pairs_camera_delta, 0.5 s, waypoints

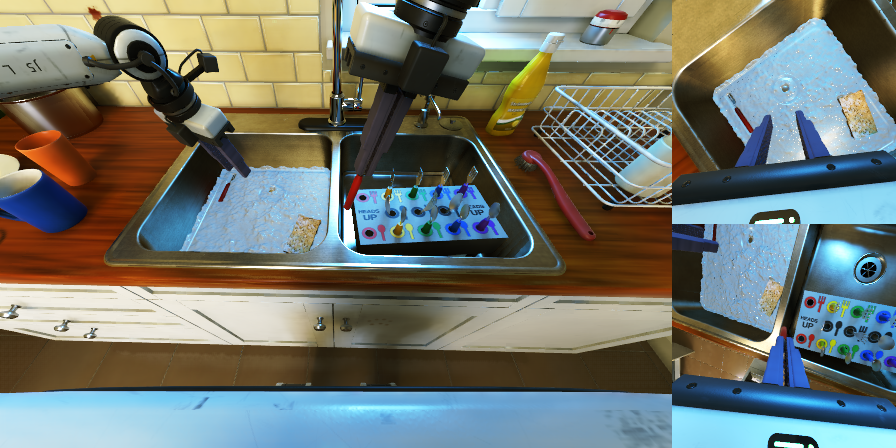R 45 -91 341, -24 60 77, 97 7 25, 4. L -239 -135 538, 13 38 91, 88 37 -28, 40. Base. Head 0 52. Camera 490, 0 -62 -79

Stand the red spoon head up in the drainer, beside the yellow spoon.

R: position x=+20 y=+32 z=+5 rotation rx=-1.0 ry=+14.6 rz=-2.6 grip=-4 | L: position x=-82 y=+5 z=+91 rotation rx=-7.8 ry=-27.8 rz=-10.9 | base forward=+0 left=+0 turn_left=+0.0
